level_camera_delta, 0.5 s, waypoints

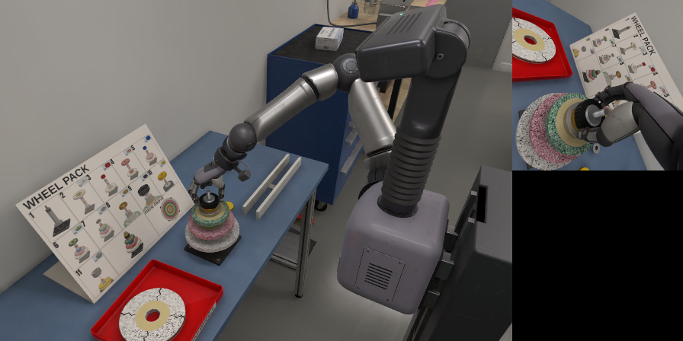R -125 635 745, 1 100 -1, -100 1 -7, 43, tips 12 11 105, 21 66 105, 6 66 105, -9 36 47. Base. Camera 806, 0 59 81, 100 0 0

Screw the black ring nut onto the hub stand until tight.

R500499499501543500485t507543483i497475493m499476492r500500500 B500500500
